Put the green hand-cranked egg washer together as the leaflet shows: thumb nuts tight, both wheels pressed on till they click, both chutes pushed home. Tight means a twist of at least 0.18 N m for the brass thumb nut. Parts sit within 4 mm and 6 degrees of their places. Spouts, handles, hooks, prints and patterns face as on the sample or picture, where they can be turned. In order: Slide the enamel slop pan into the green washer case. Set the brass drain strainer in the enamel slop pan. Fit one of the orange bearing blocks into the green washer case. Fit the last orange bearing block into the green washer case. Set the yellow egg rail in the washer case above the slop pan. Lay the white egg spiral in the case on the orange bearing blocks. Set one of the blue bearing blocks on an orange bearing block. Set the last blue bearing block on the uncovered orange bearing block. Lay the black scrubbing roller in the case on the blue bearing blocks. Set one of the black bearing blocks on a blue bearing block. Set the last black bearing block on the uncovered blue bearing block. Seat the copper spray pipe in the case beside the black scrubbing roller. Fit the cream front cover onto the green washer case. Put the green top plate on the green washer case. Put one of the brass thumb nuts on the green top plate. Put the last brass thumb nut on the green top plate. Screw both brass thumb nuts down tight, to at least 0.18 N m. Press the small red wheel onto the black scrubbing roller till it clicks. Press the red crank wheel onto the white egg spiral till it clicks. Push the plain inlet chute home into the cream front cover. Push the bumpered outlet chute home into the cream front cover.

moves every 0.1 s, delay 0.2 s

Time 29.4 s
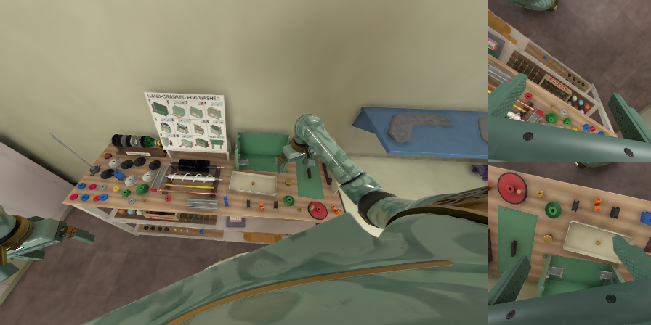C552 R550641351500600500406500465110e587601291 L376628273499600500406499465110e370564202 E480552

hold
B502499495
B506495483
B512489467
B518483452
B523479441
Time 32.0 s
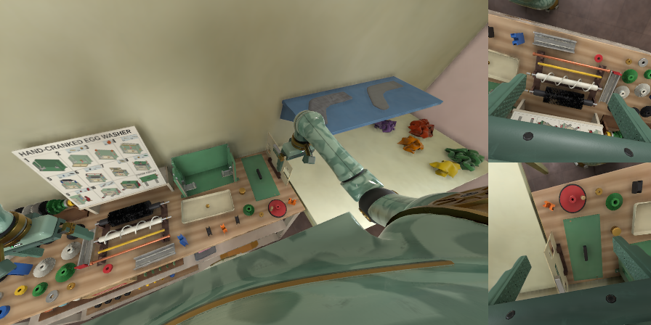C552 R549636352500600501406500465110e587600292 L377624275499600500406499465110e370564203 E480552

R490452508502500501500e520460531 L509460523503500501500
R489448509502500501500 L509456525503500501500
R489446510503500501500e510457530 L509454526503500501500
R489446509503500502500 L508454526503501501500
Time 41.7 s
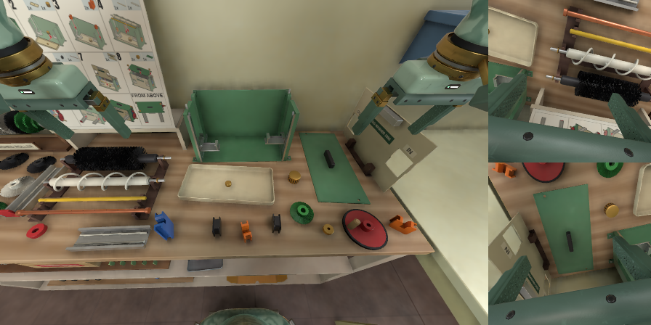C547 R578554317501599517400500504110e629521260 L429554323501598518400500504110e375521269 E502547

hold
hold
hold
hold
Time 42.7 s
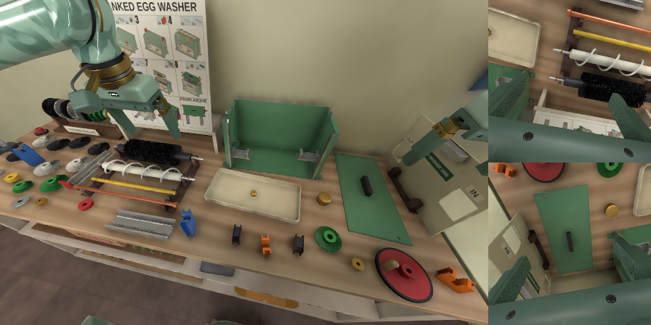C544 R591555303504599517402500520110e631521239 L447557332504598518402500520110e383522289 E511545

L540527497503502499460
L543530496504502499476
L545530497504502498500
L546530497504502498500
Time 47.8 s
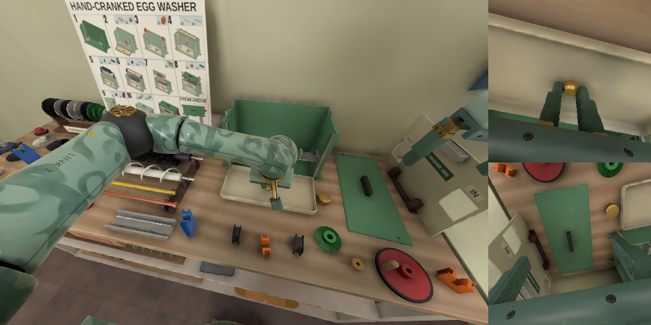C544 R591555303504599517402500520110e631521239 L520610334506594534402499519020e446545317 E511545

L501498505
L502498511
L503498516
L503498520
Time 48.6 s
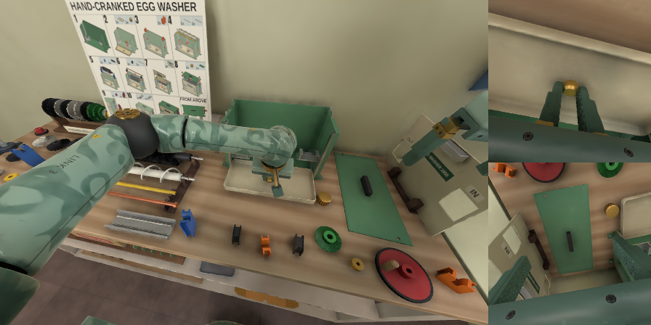C544 R591555303504599517402500520110e631521239 L522610344506594534402499519020e448547316 E511545

L508498539
L508498538
L507498533
L505498526
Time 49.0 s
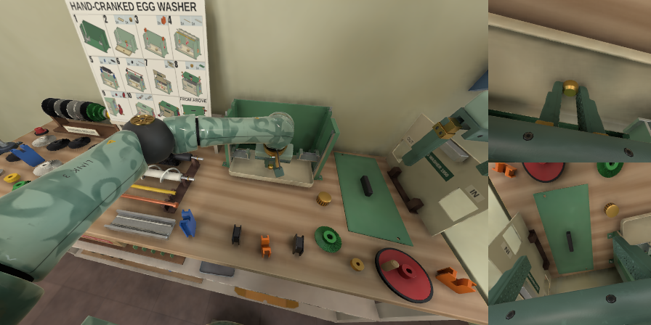C544 R591555303504599517402500520110e631521239 L525610360506594533402499519020e455549315 E511545

L503500516
L501502508
L500501503
L500499501
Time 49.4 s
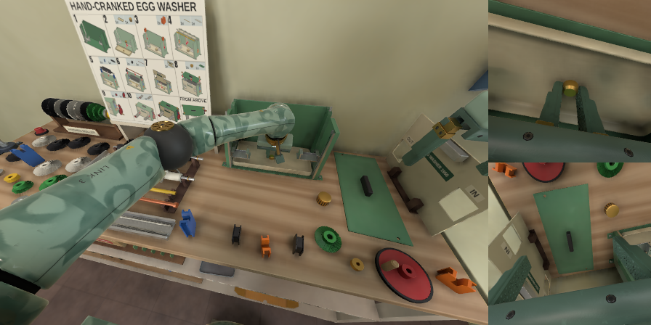C544 R591555303504599517402500520110e631521239 L527611371506594533402500519020e464551312 E511545

hold
hold
L500500499500500500523
hold
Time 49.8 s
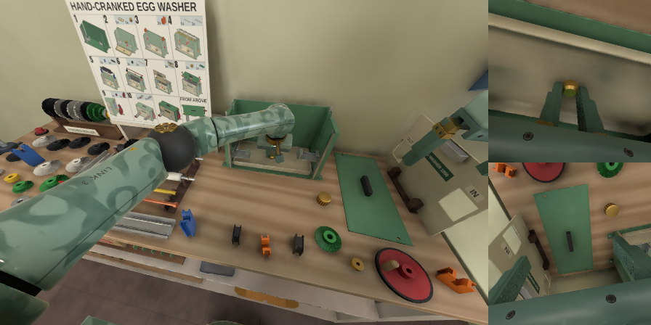C544 R591555303504599517402500519110e631521239 L527611372506594534402500519020e465551312 E511545

hold
hold
R499500500500500500460 L500498500
R496505502501500500460 L500492499
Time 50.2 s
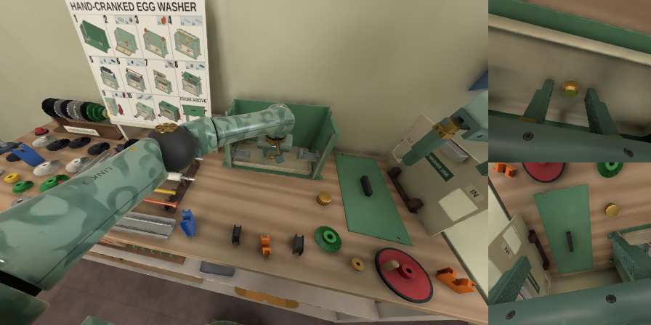C544 R591555303503599517402500520110e631521239 L527611372506594533402500519043e465551312 E511545

R492511505502500499462 L499485497
R487519508504500499500 L494477492500499500500
R482526511505500499500 L489472486499499500503
R478533514506500499500 L481469479498498500500
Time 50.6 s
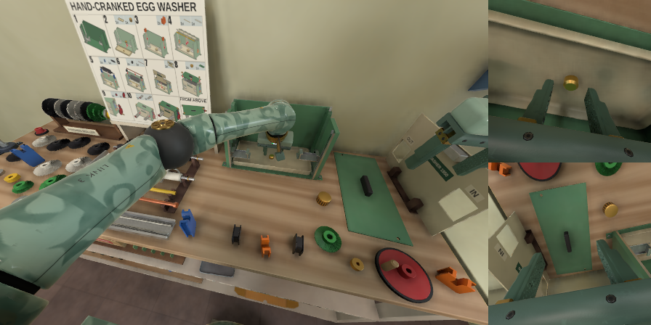C544 R589559305504598519402500520070e631522240 L527607371506594534402500519043e464550313 E511545

R474538517507500499500 L473469472497497500500
R472541519508500499500 L468469467496497501500
R471542520508500498500 L465469465496497501500e458473503
R472542519508500498500 L462472466496496501500
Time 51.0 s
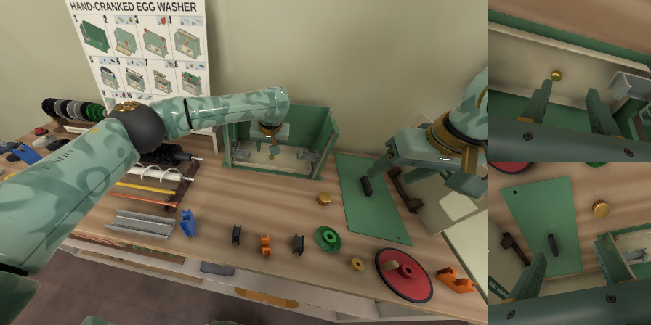C544 R579574311506596527402500520064e630527247 L518594362505595532401500515046e451543316 E511545

R473539517507499499500 L458477467495496501500
R477532514506499500500 L455483469495496501500
R482526511505500499500 L452489470496496501500
R488518508504500499500 L450495472496496501500
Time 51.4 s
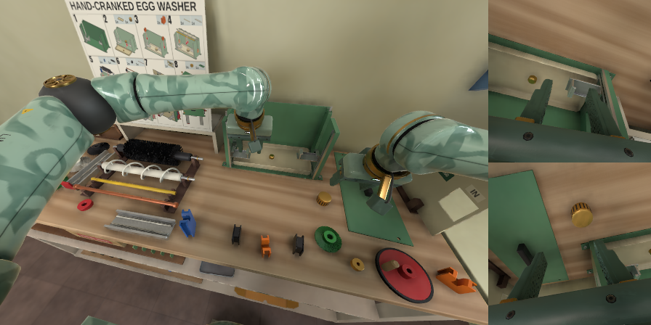C544 R567591319508593537402501519064e625535258 L502583348504596528401501511046e432532316 E511545

R492511505503500500500 L448499474495496501500
R496505502 L447502476495496501500
L446505477496497501500
R500500500 L446506477496497501500
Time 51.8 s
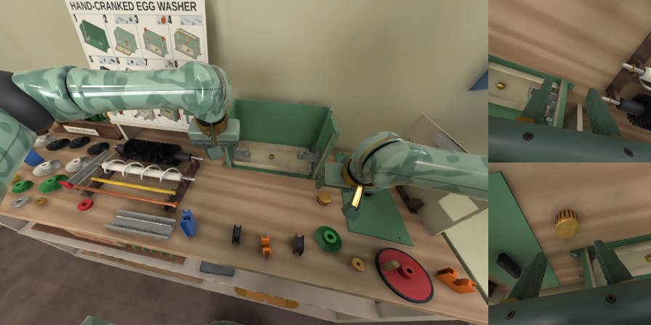C544 R563598322508591541402500519064e621541264 L481581336502597523400501505046e412528311 E511545

L447506477496496501500
L450505479496496501500
L453505480497497501500
L459505483497497501500
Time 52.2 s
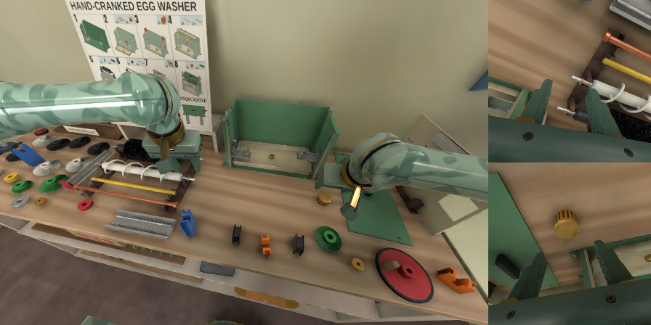C544 R562598322508591541402500519064e621541264 L459584327500598519400500500046e391530299 E511545

L467504486
L477503490498498501500
L486502493
L493500496
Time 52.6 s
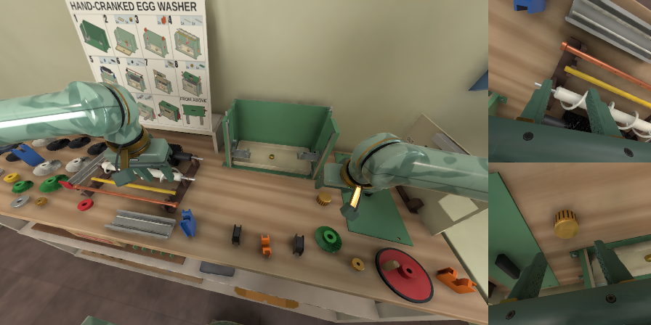C544 R562598322508591541402500519064e621541264 L443585321499599516400500497046e378534285 E511545

L497500499
hold
hold
R500506500 L500499499
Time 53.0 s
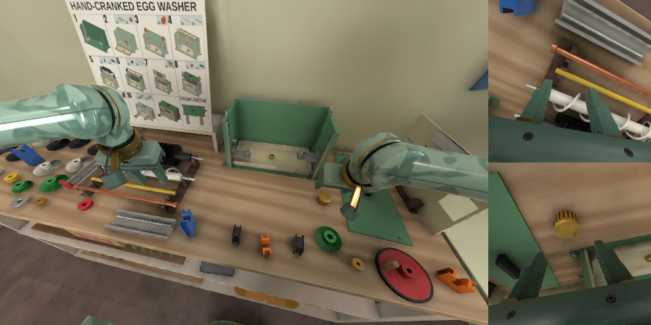C544 R562598322508591541402500519064e621541264 L440586320499599515400499496046e375534282 E511545

R500513499
R499519499
R499521500
R500520500
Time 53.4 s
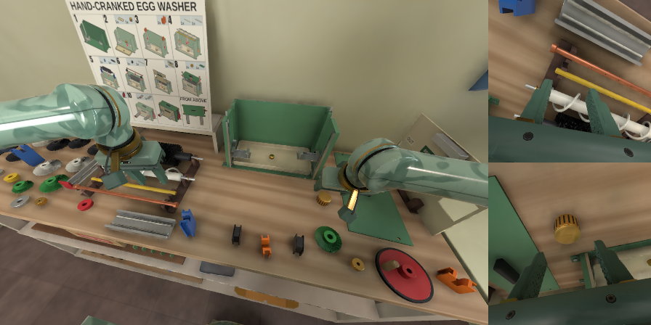C544 R562602322508591541402500519064e621543264 L440586319498599515400499496046e375534282 E511545

R500516499
R501512499
R500509499
R500505500
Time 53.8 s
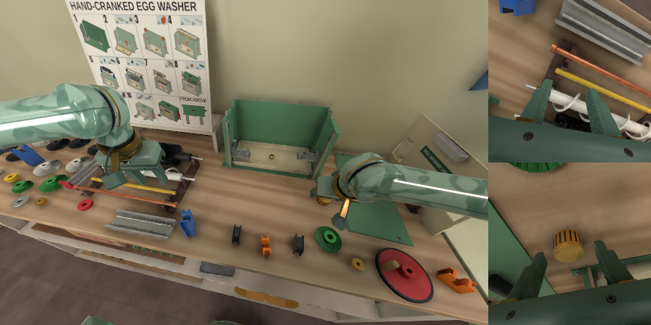C544 R562610322508591541402500519064e620548264 L440586319498599515400499496046e375534282 E511545

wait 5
R500499499
hold
R500499499
hold
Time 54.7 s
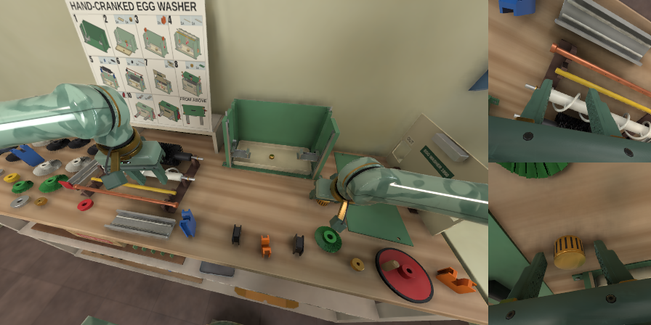C544 R562612322508591541402500519064e620549264 L440586319498599515400499496046e375534282 E511545

hold
R500499500500500500460
R500499500500500500460
R500499499500500500460
R500500499500500500490
R500496499500500500490 L503500498
